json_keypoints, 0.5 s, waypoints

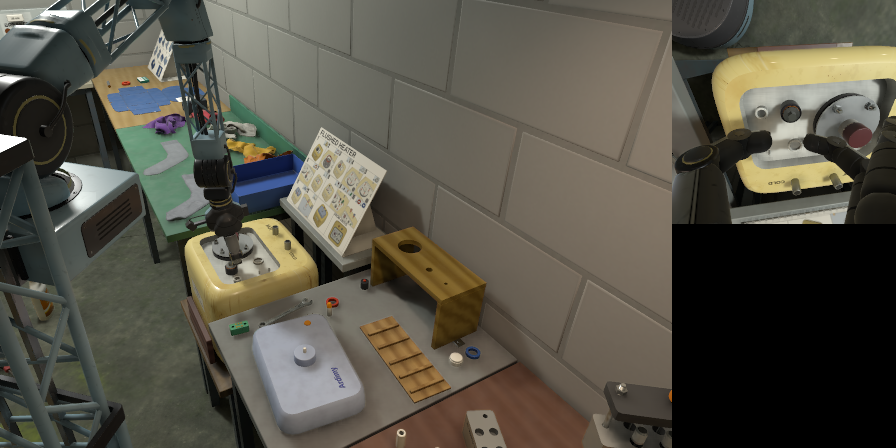R 607 -99 76, 14 -2 -99, 80 59 10, 37, tips 0 -27 158, 30 125 157, 0 34 160, -30 125 157. Camera -455 -644 878, 83 19 -52, 23 -97 0
{"arm": {"points": [590.0, -96.8, 194.4, 583.8, -115.4, 72.6, 629.9, -81.9, 78.6], "thumb": [0.0, -26.6, 157.7], "index": [30.3, 124.6, 157.2], "middle": [0.0, 34.0, 159.9], "ring": [-30.3, 124.6, 156.9]}}

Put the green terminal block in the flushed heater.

{"arm": {"points": [398.2, -168.5, 182.3, 407.4, -198.4, 63.2, 451.0, -165.4, 71.1], "thumb": [0.0, -24.2, 157.7], "index": [30.3, 124.3, 157.0], "middle": [0.0, 33.7, 159.8], "ring": [-30.3, 124.9, 156.6]}}
